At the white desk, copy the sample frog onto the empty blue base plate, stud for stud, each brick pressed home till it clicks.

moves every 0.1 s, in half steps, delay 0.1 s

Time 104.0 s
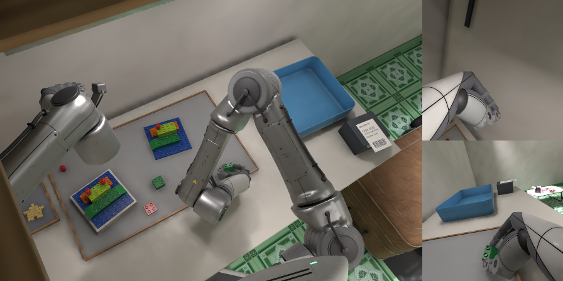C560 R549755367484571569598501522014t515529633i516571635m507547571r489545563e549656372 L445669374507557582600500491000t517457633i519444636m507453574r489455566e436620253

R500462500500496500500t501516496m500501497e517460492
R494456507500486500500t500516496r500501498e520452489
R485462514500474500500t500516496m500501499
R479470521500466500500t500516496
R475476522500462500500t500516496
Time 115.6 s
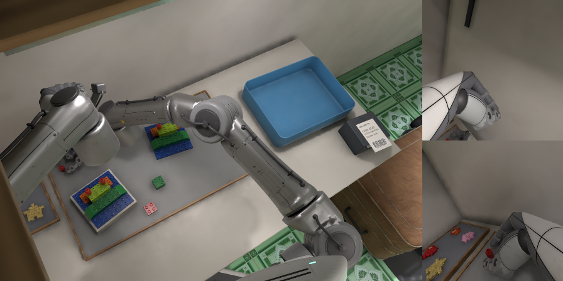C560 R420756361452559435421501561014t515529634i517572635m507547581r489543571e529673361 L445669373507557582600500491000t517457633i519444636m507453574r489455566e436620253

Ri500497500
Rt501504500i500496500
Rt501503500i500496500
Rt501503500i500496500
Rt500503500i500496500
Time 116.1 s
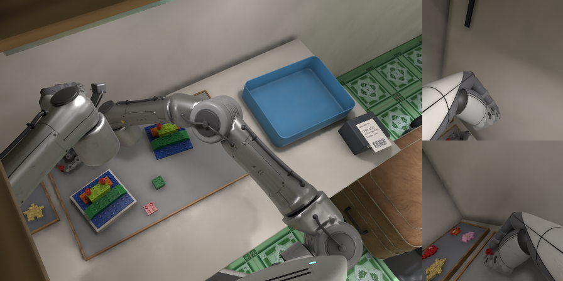C560 R420756361452559435421501561005t516536634i517567635m507547581r489543571e529673361 L445669373507557582600500491000t517457633i519444636m507453574r489455566e436620253

Rt500503500i500496500
Rt500502499i500498499
Rt500508497i501492497m500500497r500500498
Rt501515495i502486495r500500497
Rt502517494i503484494m500500496r500500497
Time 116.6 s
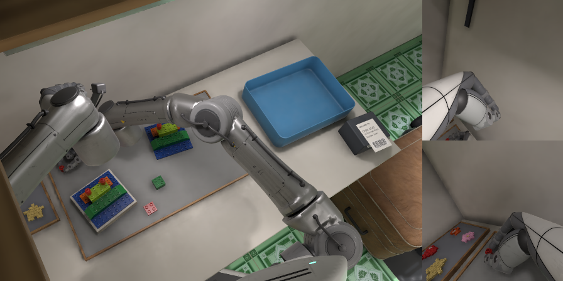C560 R420756361452559435421501561002t516537634i517564635m507547579r489544570e529673361 L445669373507557582600500491000t517457633i519444636m507453574r489455566e436620253

Rt501517494m500500497r500500497
Rt501517494i503484494m500500497r500500497
Rt501517494m500500497r500500497
Rt501517494i502483494m500500497r500501497
Rt501518494m500500497r500501497
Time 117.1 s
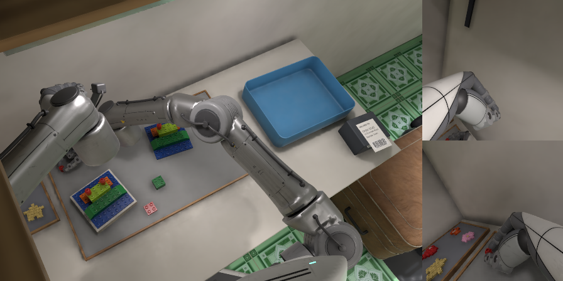C560 R420756361452559435421501561001t517538634i518564635m507548574r489544565e529673361 L445669373507557582600500491000t517457633i519444636m507453574r489455566e436620253

Rt501509497i502491497m500500499r500500499
Rt500501500i501500500m500500502r500499502
Rt500499500i501501500
Ri500501500
Rt500499499
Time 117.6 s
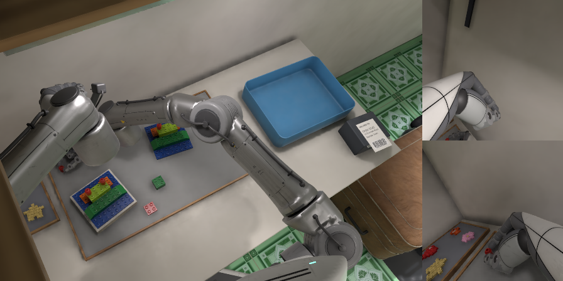C560 R420756361452559435421501561004t516537634i518566635m507548575r489543566e529673361 L445669373507557582600500491000t517457633i519444636m507453574r489455566e436620253

Ri500501500
Rt500497500i500502500
hold
Ri499502500m500500501r500500501
Rt500498501m500500502r500500503
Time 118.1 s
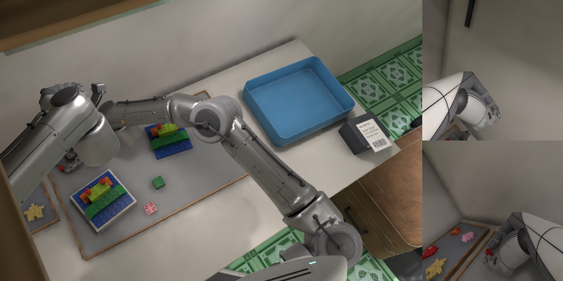C560 R420756361452559435421501561007t516534634i518567635m507548575r489543566e529673361 L445669373507557582600500491000t517457633i519444636m507453574r489455566e436620253

Ri499502500m500499504r500500504
Rt500498500r500500504
Rt500499500m500500502
R501498496m500500502
hold
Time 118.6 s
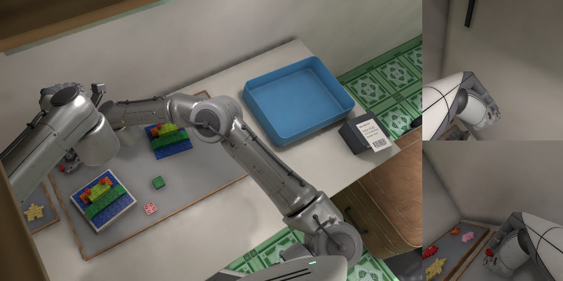C560 R420756361452559435421501561010t515532634i517570635m507547579r489543571e529673361 L445669373507557582600500491000t517457633i519444636m507453574r489455566e436620253

R501498496
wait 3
Rt501503500i500497500
Rt501505500i500495500
hold
Rt500504500i500495500
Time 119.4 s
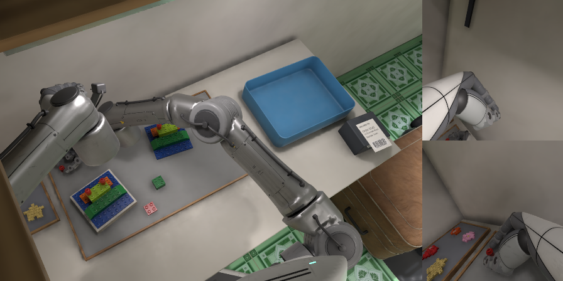C560 R419756361452559435421501561007t516534634i517567636m507547580r489543571e529673361 L445669373507557582600500491000t517457633i519444636m507453574r489455566e436620253

Rt500502500i500497500
Rt500506498i501493498m500500499
Rt501514495i502486495m500500496r500500497
Rt502520493i504481492
Rt502519493i503482493m500500496r500500497
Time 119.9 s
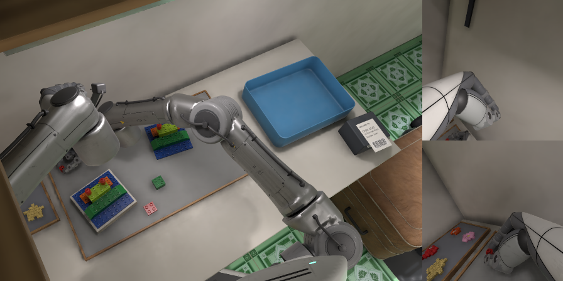C560 R419756361452559435421501561003t516537634i517564635m507547579r489543570e529673361 L445669373507557582600500491000t517457633i519444636m507453574r489455566e436620253

Rt502520493i503481493m500500497r500500497
Rt502520493i502482493m500500497r500500497
Rt502520493m500500497r500500497
Rt502520493m500500497r500501497
Rt502519493m500500497r500501497
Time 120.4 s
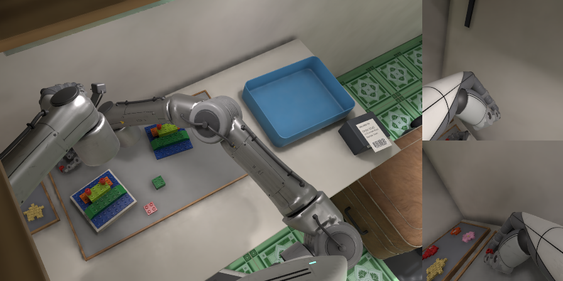C560 R419756361452559435421501561002t516537634i517563635m507547573r489543565e529673361 L445669373507557582600500491000t517457633i519444636m507453574r489455566e436620253

Rt502519493m500500497r500501497
Rt502519493m500500497r500501498
Rt502519493m500501497r500501498
R502486499t502519493r500502499
R502468499t502519493
